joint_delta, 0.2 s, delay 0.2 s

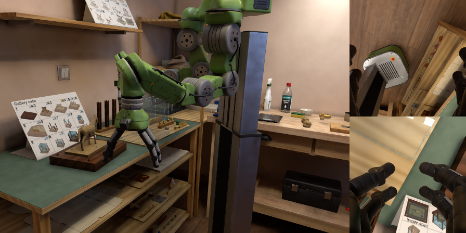R joints 33 -28 91 49 115 151 8, 390 -411 1039, -5 -2 -100, 26 97 -3, 30, tips 19 -24 146, 18 23 147, -18 24 146, -18 -24 146. L joints 35 -10 80 42 120 148 -119, 439 449 1046, 0 0 -100, 92 -39 0, 126, tips 18 74 147, 18 -74 147, -18 -74 147, -18 74 147. Torso joints 817. Base. Camera 524 1223 1356, -25 -94 -23, -97 25 4

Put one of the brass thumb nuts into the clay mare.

R663487411594526484621499t500500501i500500500m500500501r500500501 B500500500
